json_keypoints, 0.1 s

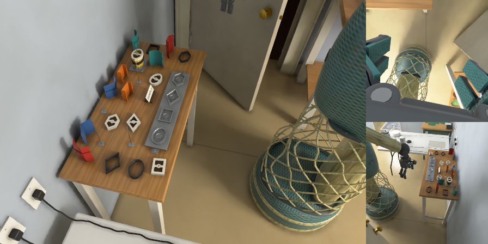R 633 -29 1125, 0 0 -100, 0 -100 0, 112. Base. Camera 256 1065 1811, 29 -52 -80, -87 -50 1
{"arm": {"points": [632.5, -29.4, 1245.1, 632.8, 36.8, 1125.2, 633.0, -95.1, 1125.0]}, "base": [0.0, 0.0, 0.000]}

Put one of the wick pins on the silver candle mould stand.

{"arm": {"points": [634.7, -26.9, 1244.0, 634.7, 39.1, 1124.0, 634.8, -92.9, 1123.9]}, "base": [17.2, 0.4, 0.055]}
